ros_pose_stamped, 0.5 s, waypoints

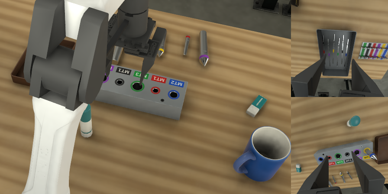R 399 -291 128, -4 -3 -100, -14 99 -2, 68. L 398 297 127, 3 2 -100, -3 100 1, 75. Camera -92 -511 751, 58 20 -79, 41 -91 7
right_pose: {position: {x: 0.3993, y: -0.2910, z: 0.1279}, orientation: {x: 0.071, y: -0.997, z: 0.014, w: 0.021}}
right_gripper: {position: 0.0685}
left_pose: {position: {x: 0.3978, y: 0.2970, z: 0.1272}, orientation: {x: -0.017, y: 1.000, z: 0.007, w: 0.018}}
left_gripper: {position: 0.0750}

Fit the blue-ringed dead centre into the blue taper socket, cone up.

right_pose: {position: {x: 0.3984, y: -0.2528, z: 0.1397}, orientation: {x: 0.316, y: -0.944, z: 0.084, w: 0.033}}
right_gripper: {position: 0.0645}
